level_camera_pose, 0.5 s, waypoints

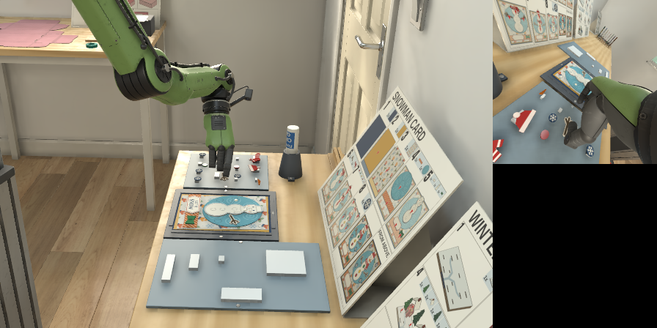R -38 622 1194, 0 100 -3, 11 -3 -99, 26, tips 16 18 106, 16 76 107, 7 43 75, -10 40 66. Base. Camera 645, 1 45 89, 100 -2 0
R491655549500600497511497401026t500500500i500500500m500500500r500500500 B500500500

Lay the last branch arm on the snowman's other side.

R491655548500600497511497401027i500499500 B500500529
